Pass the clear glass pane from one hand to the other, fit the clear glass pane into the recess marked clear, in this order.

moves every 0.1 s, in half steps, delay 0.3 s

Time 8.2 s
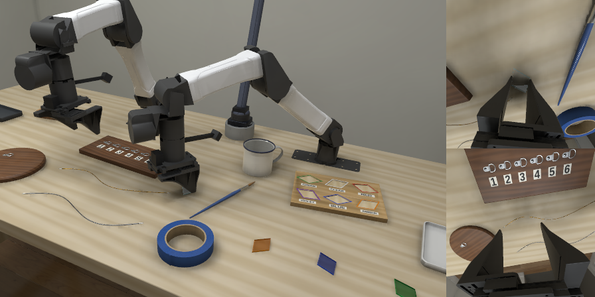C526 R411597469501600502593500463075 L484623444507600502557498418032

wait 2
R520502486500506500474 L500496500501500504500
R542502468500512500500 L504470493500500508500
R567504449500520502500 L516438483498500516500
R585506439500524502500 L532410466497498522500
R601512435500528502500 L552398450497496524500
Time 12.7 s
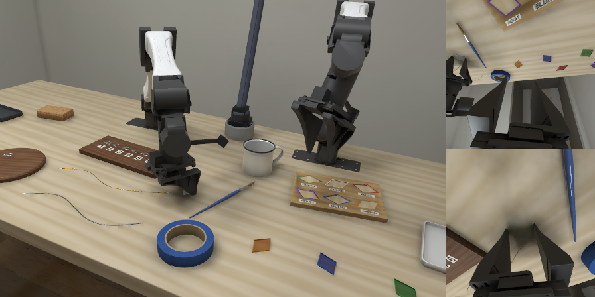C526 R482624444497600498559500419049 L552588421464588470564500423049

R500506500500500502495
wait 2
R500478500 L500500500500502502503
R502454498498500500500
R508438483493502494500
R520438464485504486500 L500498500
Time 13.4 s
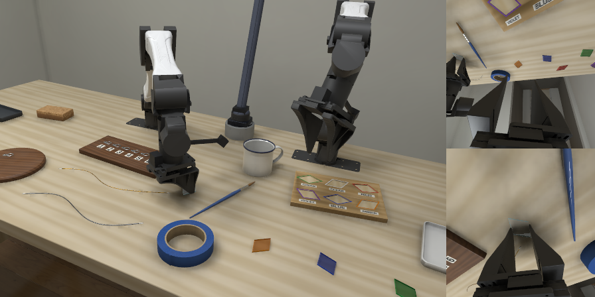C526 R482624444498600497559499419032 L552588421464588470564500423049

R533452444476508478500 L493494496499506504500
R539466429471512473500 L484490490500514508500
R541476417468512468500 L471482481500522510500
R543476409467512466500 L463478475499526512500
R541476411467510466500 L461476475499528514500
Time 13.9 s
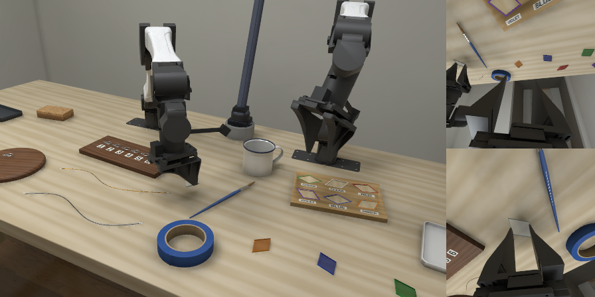C526 R484616440502600493557493418032 L552587421463588470563500423052

R537480416469510466500 L461476475498530516500
R532480421471508467500 L456476478498532518500
R528480428473506465500 L454476477498532518500
R525474434473504465500 L456476478498530518500
R522468437471502465500 L460478477498528518500
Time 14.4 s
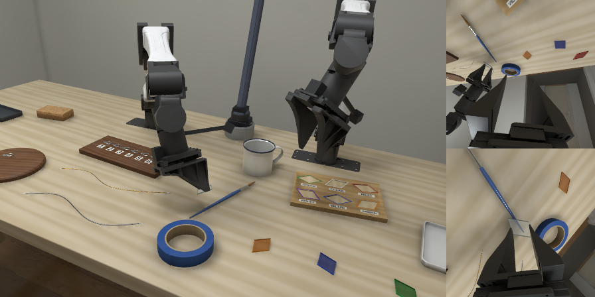C526 R493610421525591467544459420032 L544583417450584478547505412052

R521464441471500467500 L457478480498528520500
R520462447471500467500 L455478482497528522500
R519456453471498467500 L455476482495528521500
R517452459471496467500 L455476482495528521500
R514446466469492466500 L458476478495526523500
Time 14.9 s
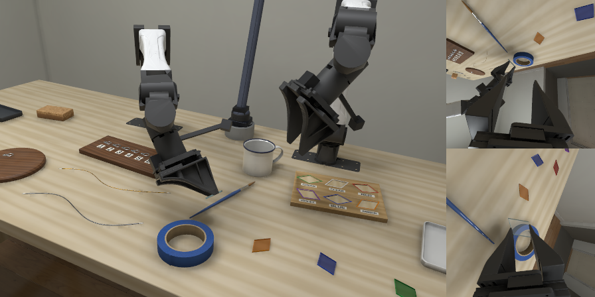C526 R499603407544573447528433431032 L535578412436576490526509404052

R510442474468490468500 L455476480497526524500
R508440481468490470500 L452476485496526526500
R505442489468488470500 L454474488496524526500
R502446498467486472500 L455476492496522526500
R499446506467484474500 L452474493498522528500
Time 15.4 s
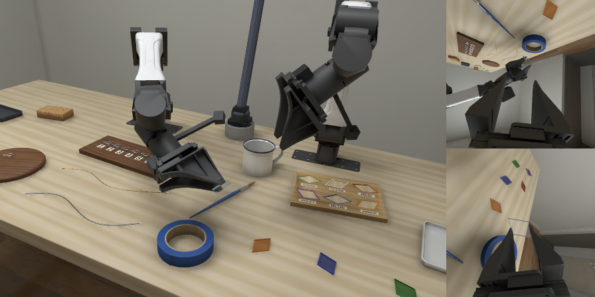C526 R502591398561546435512414450032 L526573409423564502505508400052

R495446513466482476500 L451474497500520529500
R493448523466480478500 L452474502502520529500
R491452533466480480500 L453474510504518528500
R489458539465478482500 L453472516508518528500
R486464546465476484500 L455476527517514524500
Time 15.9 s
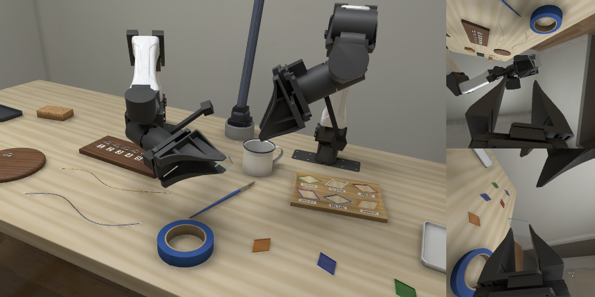C526 R503578398574516434498403474032 L516568407414548514487506401052

R484464552464476488500 L461482536522512519500
R483470560463476492500 L468490540524508510500
R484478564464476494500 L477496538522506503500
R484490560468478497500 L485502529518502500500
R488498553474482498500 L491500521513500499500
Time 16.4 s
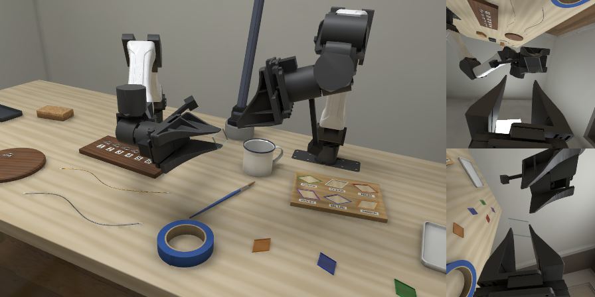C526 R501568406584489447487401500032 L507562411409530528474510404052

R491504541482486500500 L497498514508500500500
R493504529487490501500
R494504517
hold
R498508502500500500500
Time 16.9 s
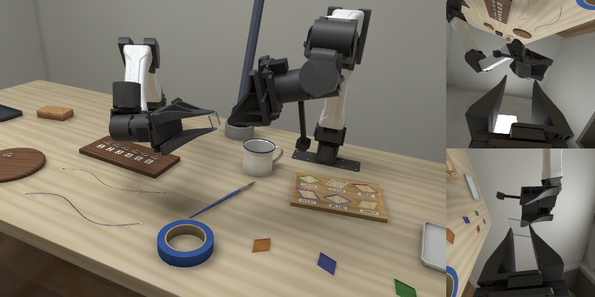C526 R498564418590477464483404520032 L504563417409526533472522406052

hold
hold
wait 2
L488500510506500499500
L478504516513498499500
L470506516518496500500
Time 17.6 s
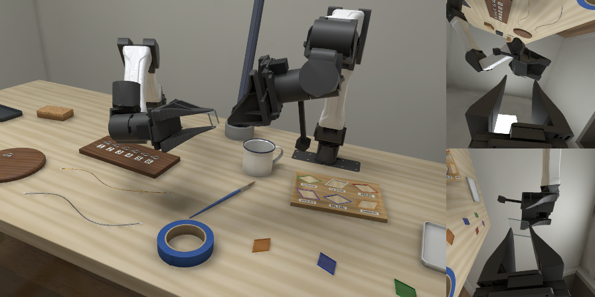C526 R498564420591476467483404523032 L504563417409526533472522407052

L468506515518496500500
L468506513519496498500
L470506514519496498500
L481504512
L490500508
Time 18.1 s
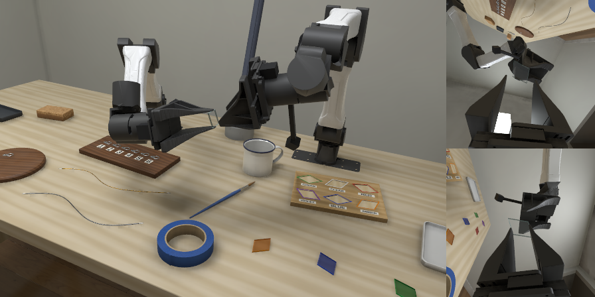C526 R498564420591476467483404523032 L499564419409523533475532409052

L497498503502500500500
hold
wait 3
L494500507
L490504508500502502500
L490504506
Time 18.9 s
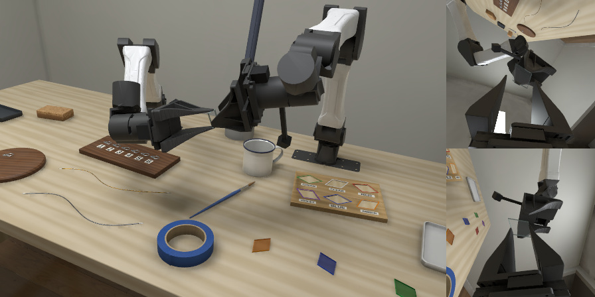C526 R498564420591476467483404523032 L496565420408522534476538411052

hold
hold
hold
hold
hold
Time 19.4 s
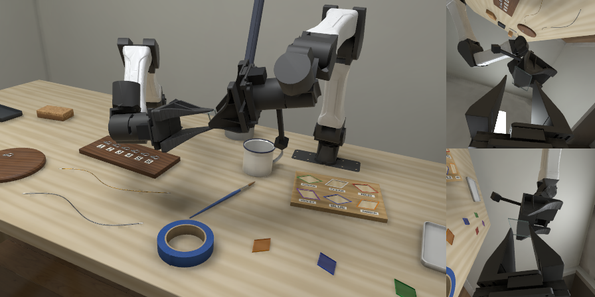C526 R498564420591476467483404523032 L495566421408521534476538411052

hold
L500500498
L504500493
hold
L501500494500500500500
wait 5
L501502496500500500477
hold
hold
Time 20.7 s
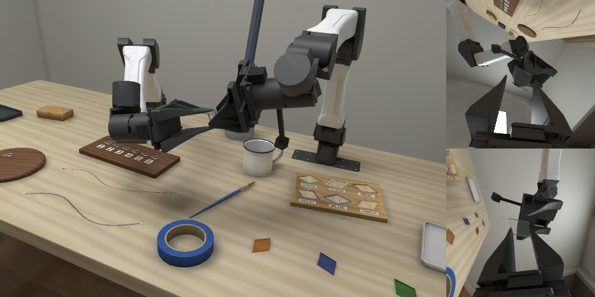C526 R498564420591476467483404523032 L496566420408521534476538411052

L502500498502500500494
hold
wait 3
R496504499502500500517
hold
hold
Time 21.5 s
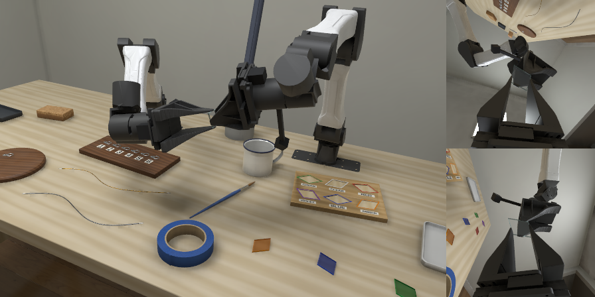C526 R498564420591476467483404523032 L496566420408522534476538411032

hold
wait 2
R481508504 L509500496
R461512510 L517500496500498498500
R432518511503506503500 L538502496494498492500
R411518505505512503500 L558508499487496487500
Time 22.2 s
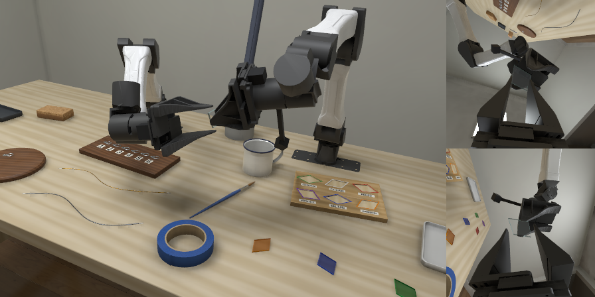C526 R498564420591476467483404523049 L496566420409522534476538411032

R410512480509524506500 L578520509478496479500
R420504453509532506500 L588532518472496471500
R431502435510538508500 L591536531469500466500
R432508429512540511500 L595538542470502462500
R434514430513540515500 L598542549472504461500
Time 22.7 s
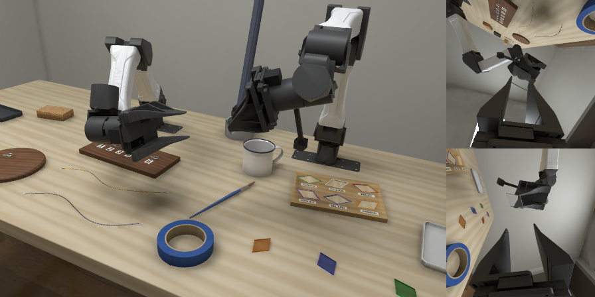C526 R483568419588480457488403520049 L506569420410533529482533407032

R433518434513540517500 L599544551472506461500
R433524442514538520500 L601546553474508459500
R433528450514536522500 L601548553476508460500
R441528462514530522500 L602552556477510458500
R450522475512522521500 L602554556479512458500
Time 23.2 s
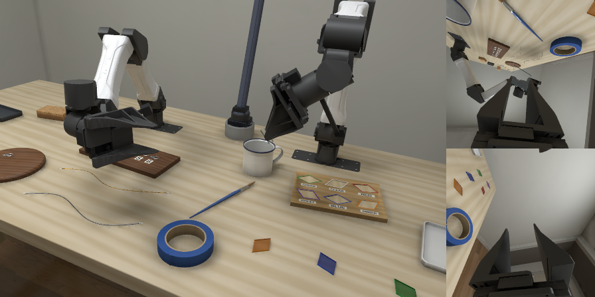C526 R469572405574493433502401512049 L526578428424561520486514402032

R462516485509516516500 L603554560481514457500
R471508491506512512500 L604554558483514457500
R483500494 L603556560485516458500
R491494496 L604562564487516456500
L604572566489518457500
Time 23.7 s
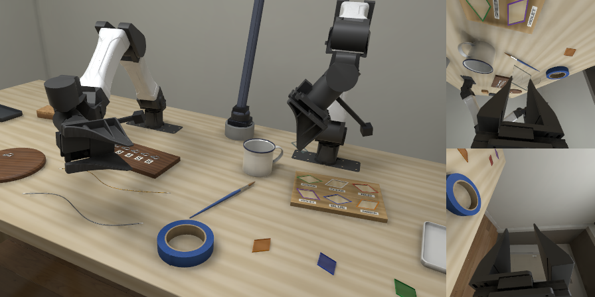C526 R458579398560510421517401501049 L547589438447584511481501402032

L601578564491518457500
L584578554494516464500
L563570541494514474500
L539558527497508485500
L523544517498504491500
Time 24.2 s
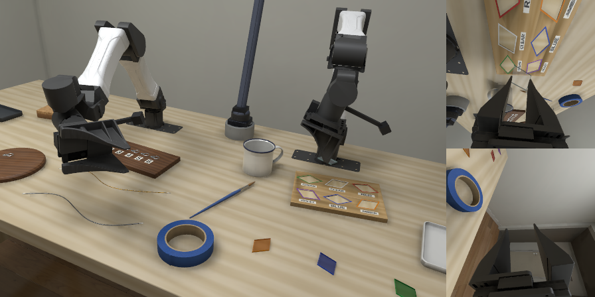C526 R457580398559511420518402499049 L567602449474596507470499405032

L512526511
hold
hold
hold
hold
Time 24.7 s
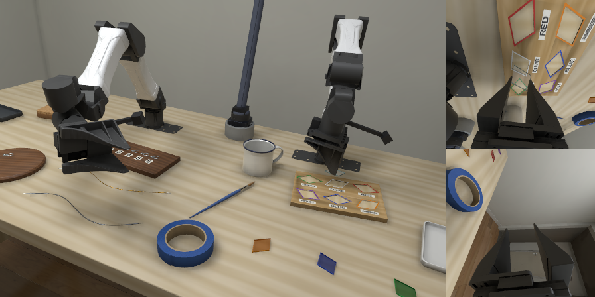C526 R457580398559511420518402499049 L575614455486599506464500407032

hold
hold
L506520501507496495500
L512536501516492491500
L512542503518492492500
L508536500512494494500
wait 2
L502506500
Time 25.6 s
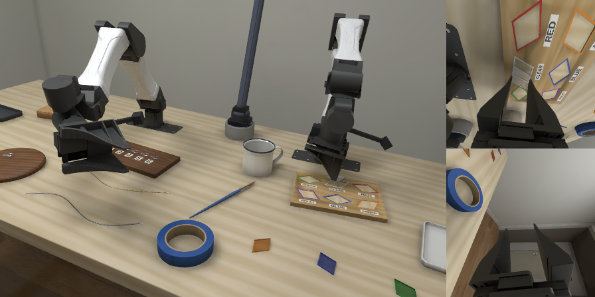C526 R457580398559511420518402499049 L576617455489599511466507406032

hold
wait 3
L500498492
L497494485498500500500
L498496481
L500498484494498501500
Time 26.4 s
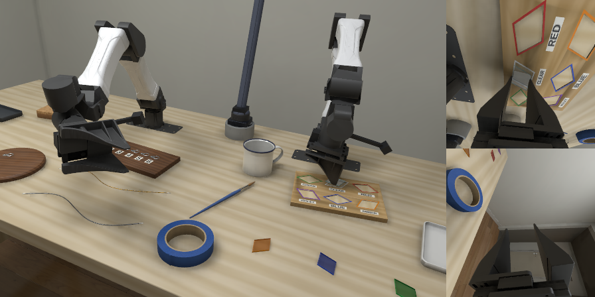C526 R457580398559511420518402499049 L577620455490599514468510406032

L498500489
hold
L501500496
hold
hold
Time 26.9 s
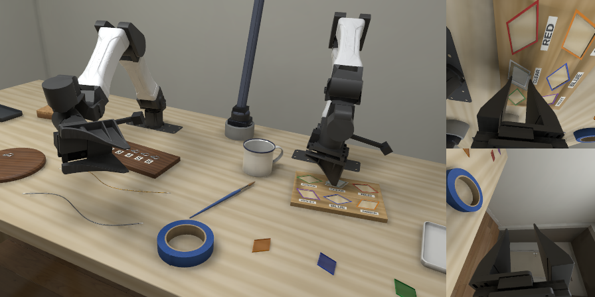C526 R457580398559511420518402499049 L576620453490599513468509406032

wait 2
L503504503500500500500
L505508505500502502500
L508508508
L512504509500500500500
L516502510
L518502510502500498500
L516502510
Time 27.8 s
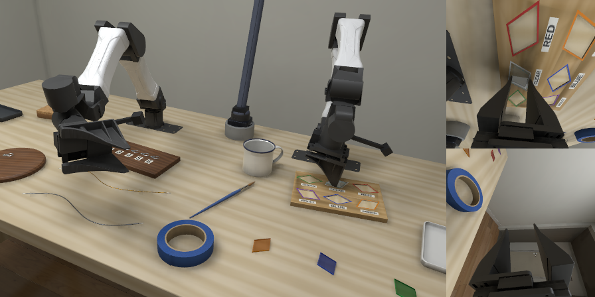C526 R457580398559511420518402499049 L577621454489599512467508406032

hold
hold
hold
hold
hold
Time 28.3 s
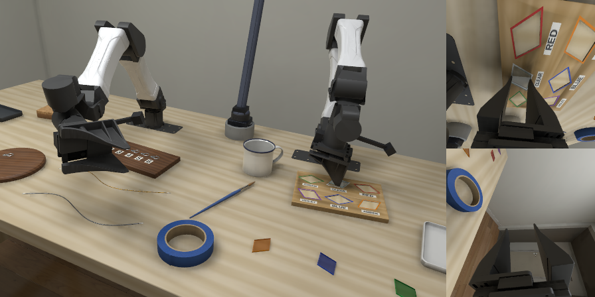C526 R457580398559511420518402499049 L579621454489599512467508406032

hold
L505502505502500498511
L502500502500500498500
hold
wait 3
L502490502500500500517
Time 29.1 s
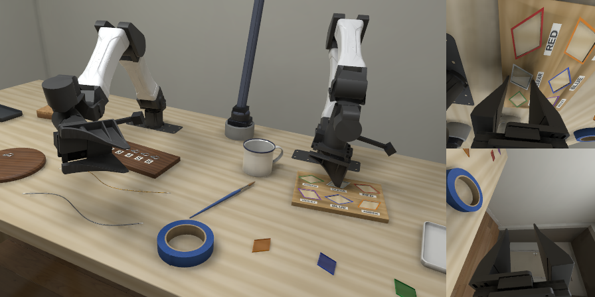C526 R457580398559511420518402499049 L579621454489599512467508406043

L502476502
L500450498
L501428496
L501414496
L500412498
L502426500
L502444502
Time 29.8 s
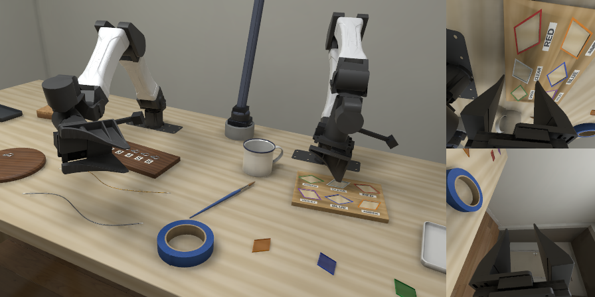C526 R457580398559511420518402499049 L579614454489599512468508406060

L502468502
hold
hold
hold
hold
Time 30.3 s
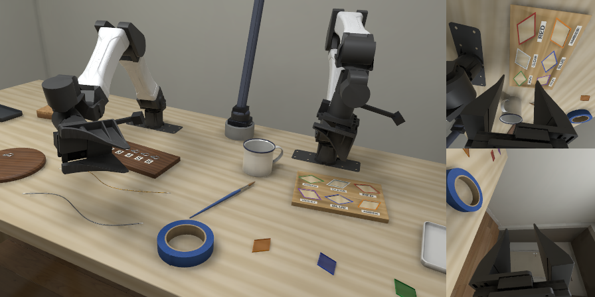C526 R457579398558511420518402499049 L579600455489599512468508406060

hold
hold
hold
hold
hold
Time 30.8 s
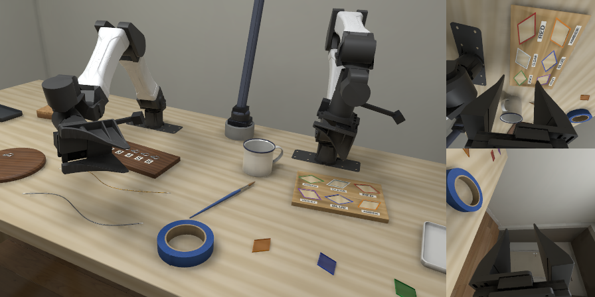C526 R457579398559511420518402499049 L579600455489599512468508406060

hold
hold
hold
hold
hold
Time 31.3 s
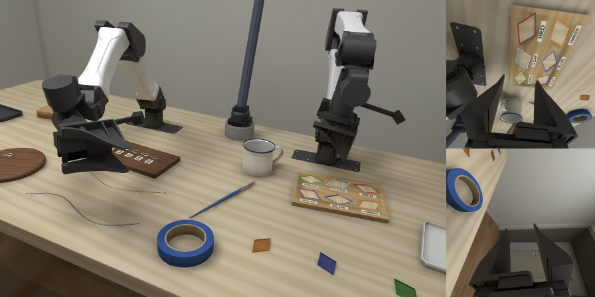C526 R457579398558511420518402499049 L579600455489599512468508406060

done
